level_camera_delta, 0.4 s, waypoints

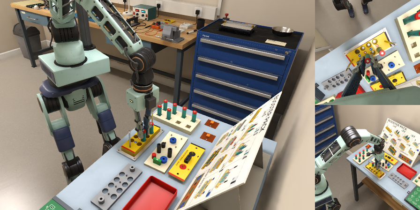R -37 568 664, 0 100 0, 74 0 67, 17. Base. Camera 1488, 1 56 83, 100 -3 0

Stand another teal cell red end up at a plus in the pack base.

R500501500500500500515
